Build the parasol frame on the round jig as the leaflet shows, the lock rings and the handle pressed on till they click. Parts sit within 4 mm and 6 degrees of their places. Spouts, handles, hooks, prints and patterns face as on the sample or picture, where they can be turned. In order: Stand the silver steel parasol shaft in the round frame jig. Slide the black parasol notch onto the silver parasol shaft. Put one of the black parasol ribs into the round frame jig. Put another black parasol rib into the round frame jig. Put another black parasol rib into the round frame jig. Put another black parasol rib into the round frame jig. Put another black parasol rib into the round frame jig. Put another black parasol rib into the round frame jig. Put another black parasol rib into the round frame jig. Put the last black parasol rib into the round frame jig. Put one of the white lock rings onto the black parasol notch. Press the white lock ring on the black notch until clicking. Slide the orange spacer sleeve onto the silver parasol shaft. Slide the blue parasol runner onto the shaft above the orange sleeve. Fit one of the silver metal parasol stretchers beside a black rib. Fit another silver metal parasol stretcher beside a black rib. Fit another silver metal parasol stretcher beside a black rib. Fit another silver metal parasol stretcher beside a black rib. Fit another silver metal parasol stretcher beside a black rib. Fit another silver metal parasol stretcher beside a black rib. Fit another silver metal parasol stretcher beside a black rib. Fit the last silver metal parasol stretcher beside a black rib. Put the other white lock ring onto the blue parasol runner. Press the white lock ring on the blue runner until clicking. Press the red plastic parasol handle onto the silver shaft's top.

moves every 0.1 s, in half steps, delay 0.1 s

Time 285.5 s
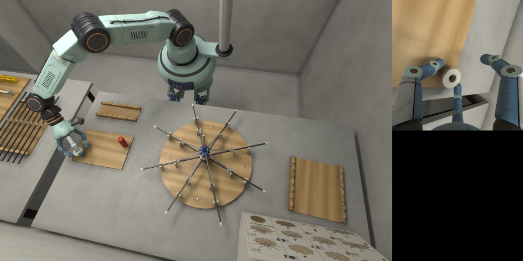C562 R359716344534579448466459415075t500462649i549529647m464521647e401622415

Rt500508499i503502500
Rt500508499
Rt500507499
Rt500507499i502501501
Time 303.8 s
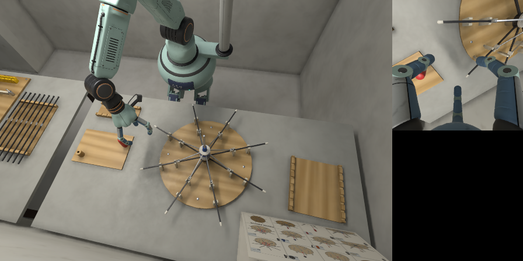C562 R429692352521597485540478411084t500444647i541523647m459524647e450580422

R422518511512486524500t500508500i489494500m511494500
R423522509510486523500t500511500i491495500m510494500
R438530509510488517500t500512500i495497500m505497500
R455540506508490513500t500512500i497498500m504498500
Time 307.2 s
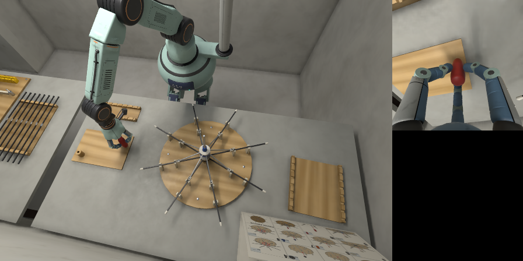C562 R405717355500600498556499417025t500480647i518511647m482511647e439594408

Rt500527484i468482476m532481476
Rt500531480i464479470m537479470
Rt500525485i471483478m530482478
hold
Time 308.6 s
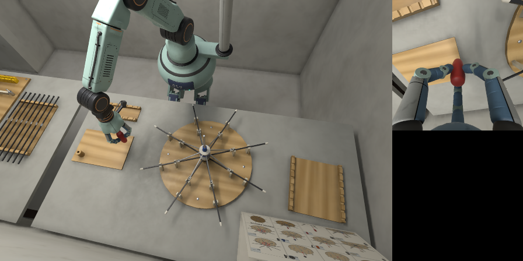C562 R409702354500600498556499417021t500482646i516510646m484510646e446586416

R602436477t500532479i463477467m538477466
R601440479t500533477i462477464m539476463
R601440479501500498500
R602440477
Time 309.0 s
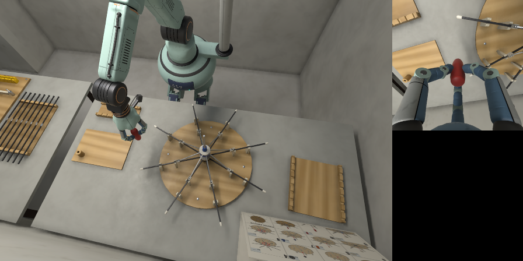C562 R433685349499600498556499417021t500482646i516510645m484510646e456579422

R602442477
R601440479
R603440480
R601442479
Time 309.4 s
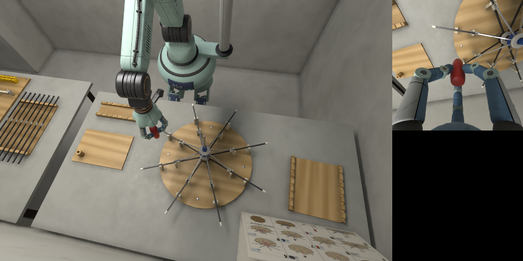C562 R455672345499600499556499417021t500482645i515510645m484510646e463577425

R601442479
R602442477
R602440477
R598446479
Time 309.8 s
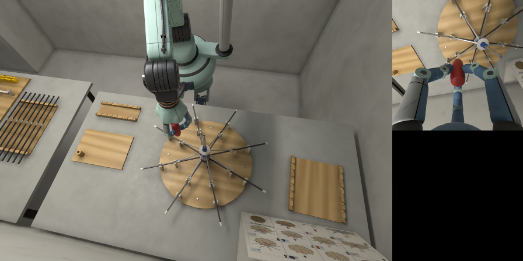C562 R478659340500600499556499417021t500482645i515510645m484510646e469577424

R589456482
R565478487
R537504491
R516516495t500531480i464477468m537477467
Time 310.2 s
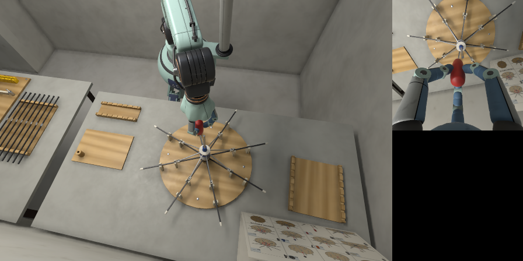C562 R496650336500600499557499417021t500482645i515510645m484510646e474579420

Rt500526485i470480476m532480475
Rt500524487i472481479m529481478
hold
Rt500524486
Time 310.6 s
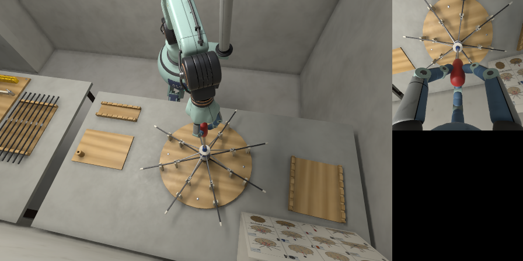C562 R499652335500600499557499418021t500482646i516510645m484510646e475580419

hold
hold
R500508503
R500514503
R502518501
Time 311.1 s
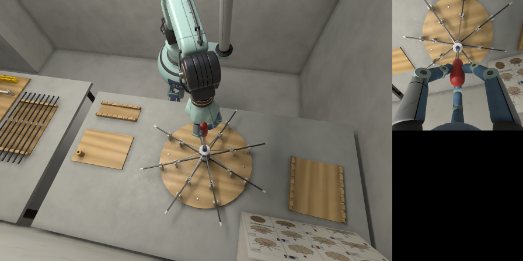C562 R498652335501600499557499418021t500482646i516509645m484510646e475580419

R500522500
R500528500
R500534500
R500534500
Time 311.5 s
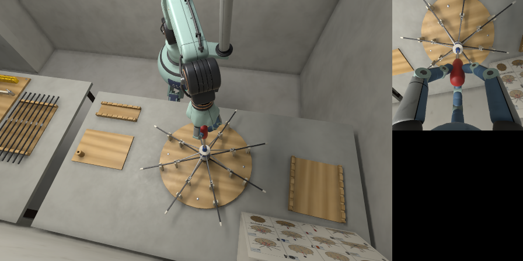C562 R499658336500600499557499418021t500482646i516509645m484510646e475580419

R500536500
R500534500
R499536502t500526484i470481477m531480476
R500542500t500529482i466480472m535480472
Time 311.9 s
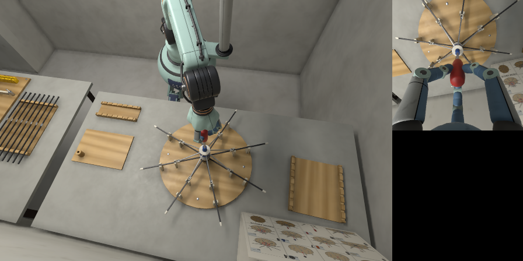C562 R499663336501600498557498418021t500482645i516509645m484510645e475581418

R501544498t500532479i463479468m537478468
R501544498t500533478i462478466m539477466
R501542498
R501536498t500532479m538476466
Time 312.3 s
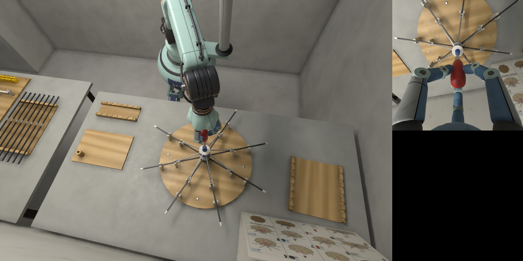C562 R499664336501600498556498418021t500483644i515510644m484511644e475581418

R501528498
R501518498
R501508498
R500502500
R500498500502500501500
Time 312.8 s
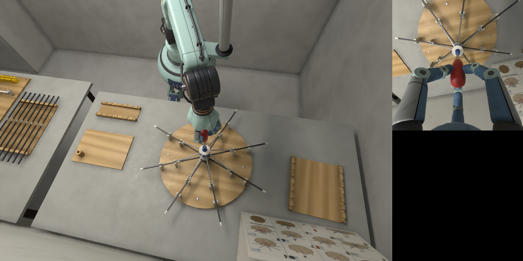C562 R499664336501600498557498418021t500483644i515510644m484511644e475581418

hold
Rt500531480i464478469m537478469
Rt500526485i469481477m532481476
Rt500524487i471483480m529482479
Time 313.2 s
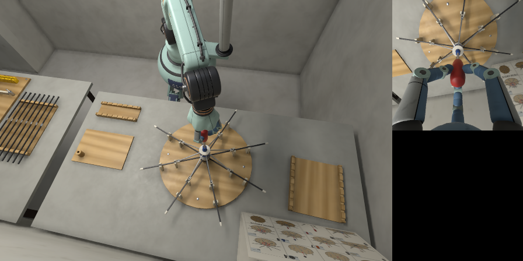C562 R499663336500600499557499418021t500482645i516510645m484510645e475581418

hold
Ri471483479
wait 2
Rt500513494i484491491m516490491
Rt500501500i499500500m501500500
Rt500498500i502501500m498501500
Rt500496500i503502500m497502500
Rt500489500i509505500m491505500
Rt500475500i522512500m478512500
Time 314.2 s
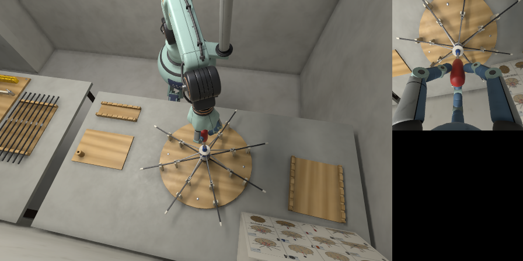C562 R499663336500600499557499418029t500478646i519511645m481512646e475581418

Rt500476501i522512501m479511501
Ri515508501
hold
hold
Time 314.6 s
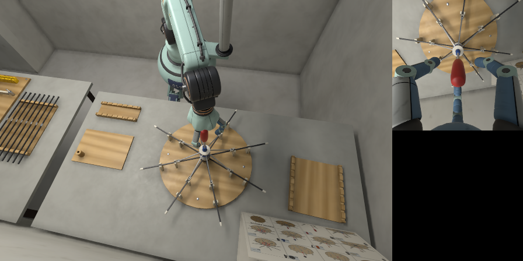C562 R499663336500600499557499418075t500454647i539523646m461523646e475581418

Ri501501500
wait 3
R500490500
R500474500
R500452503
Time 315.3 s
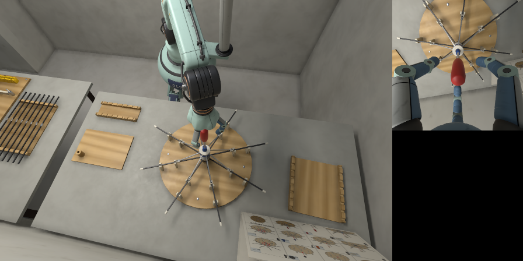C562 R499662336500600499557499418079t500452647i541524647m459524647e475581418

R501430506
R503428520
R509448544
R514472568
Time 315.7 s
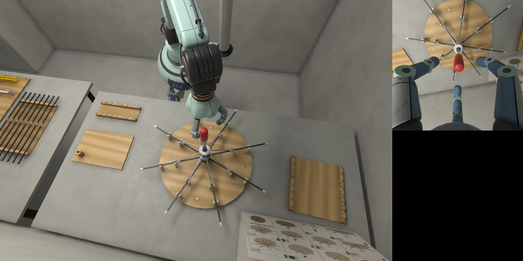C562 R499649338500600499557499418079t500452647i541524647m459524647e475579421

R516488588500500500500
R517496590
R517500583
R513500565
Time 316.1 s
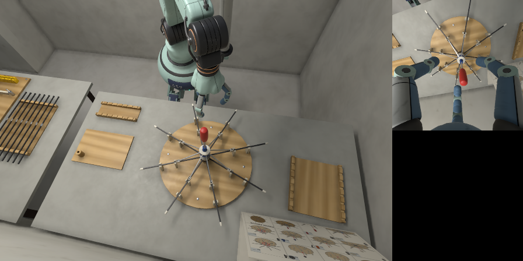C562 R502646355500600498557499418079t500452647i541524647m459524647e472572436

R507500543
R505500524
hold
hold
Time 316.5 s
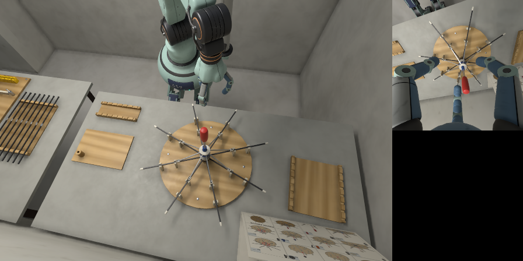C562 R505646366500600499557499418079t500452647i541524647m459524647e469569444

hold
R500500500
hold
hold
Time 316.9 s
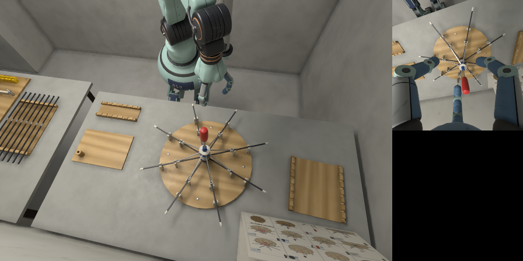C562 R505646366500600499557499418079t500452647i541524647m459524647e469569444

hold
hold
hold
hold
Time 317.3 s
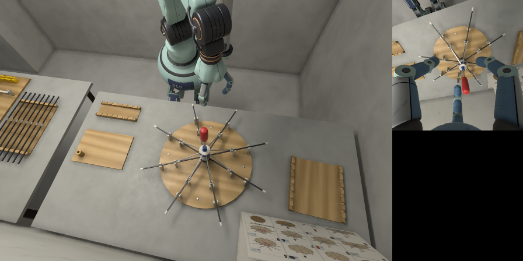C562 R505646366500600499557499418079t500452647i541524647m459524647e469569444

done
